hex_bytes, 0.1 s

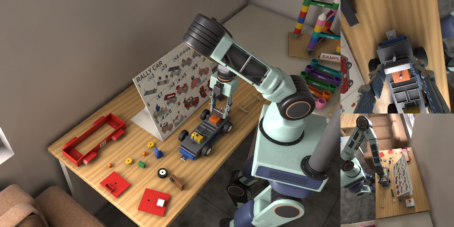R 219 1044 1012, 0 100 0, 77 0 -63, 51. Base. Camera 1138, 1 73 69, 100 -1 0

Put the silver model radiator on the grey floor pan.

80180081B800800800AC6800800800
